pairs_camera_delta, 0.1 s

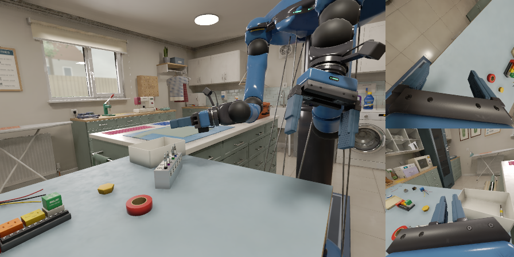R -63 -17 661, -98 17 14, 12 -14 98, 16. L 239 11 360, -28 93 -23, -96 -27 6, 94. Camera 256, -4 -99 -17

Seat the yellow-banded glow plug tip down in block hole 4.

R: position x=-6 y=-10 z=+21 rotation rx=-1.5 ry=+5.3 rz=-7.3 | L: position x=+0 y=+0 z=+0
